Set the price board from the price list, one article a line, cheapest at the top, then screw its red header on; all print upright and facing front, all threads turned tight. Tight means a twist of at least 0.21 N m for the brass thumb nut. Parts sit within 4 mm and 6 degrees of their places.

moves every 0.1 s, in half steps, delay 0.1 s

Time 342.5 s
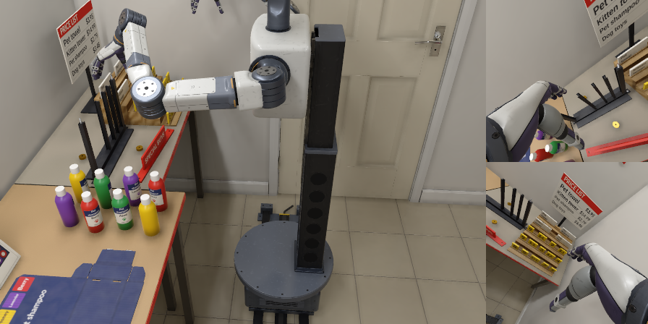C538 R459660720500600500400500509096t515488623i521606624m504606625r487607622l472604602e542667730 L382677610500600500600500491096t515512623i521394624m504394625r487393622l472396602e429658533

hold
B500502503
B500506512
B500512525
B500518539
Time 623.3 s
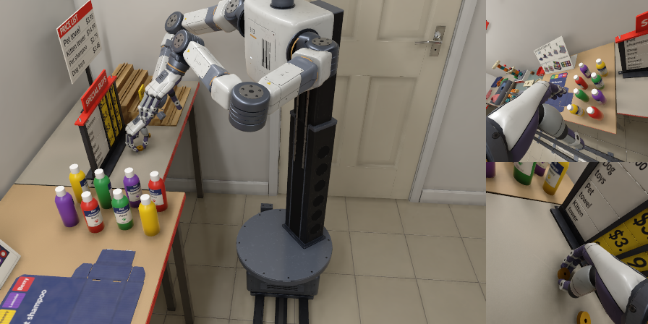C538 R387765622499600500413499451018t515529624i524563625m506561625r491540561l479540555e431669699 L433677544500600500586500552096t515512623i521394624m504394625r487393622l472396602e500641487

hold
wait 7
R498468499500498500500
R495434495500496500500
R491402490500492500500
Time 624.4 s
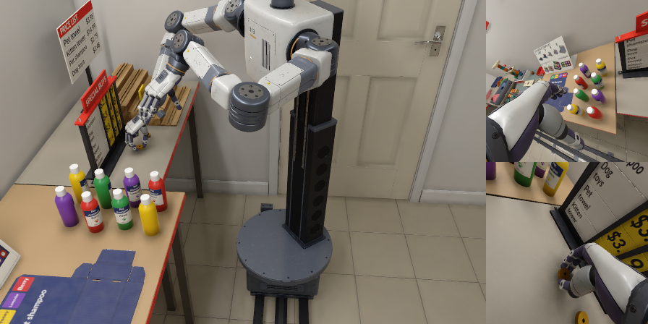C538 R387761622499600500413499451018t515529624i524563625m506561625r491540560l480538554e431668699 L433677544500600500586500552096t515512623i521394624m504394625r487393622l472396602e500641487

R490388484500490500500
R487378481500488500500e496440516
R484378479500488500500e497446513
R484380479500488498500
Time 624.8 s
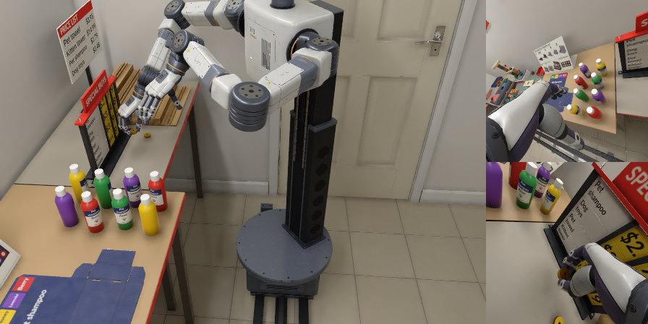C538 R385739619499600500417499445018t515529624i524563625m506561625r491540560l480538554e431658704 L433677544500600500586500552096t515512623i521394624m504394625r487393622l472396602e500641487

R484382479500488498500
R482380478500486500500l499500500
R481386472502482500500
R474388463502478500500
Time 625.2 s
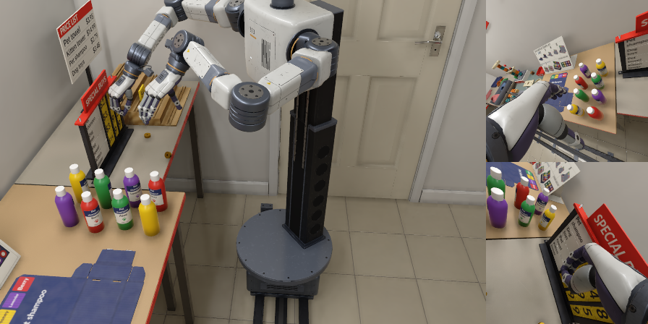C538 R382715614499600500422499437000t517547619i523555623m505551621r491540560l479538554e431650706 L433677544500600500586500552096t515512623i521394624m504394625r487393622l472396602e500641487

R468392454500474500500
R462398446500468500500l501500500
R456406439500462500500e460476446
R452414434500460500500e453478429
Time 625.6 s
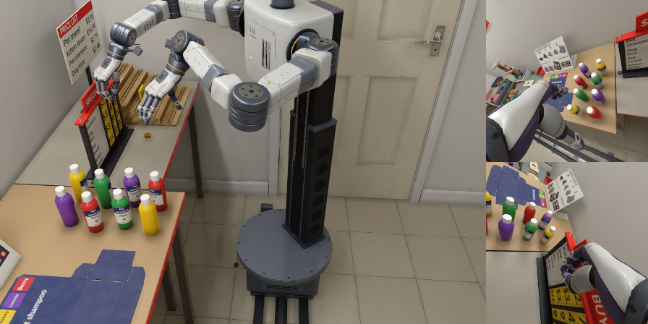C538 R375694605500600500436500424000t517547619i523556623m505551621r491540560l479538554e427646700 L433677544500600500586500552096t515512623i521394624m504394625r487393622l472396602e500641487

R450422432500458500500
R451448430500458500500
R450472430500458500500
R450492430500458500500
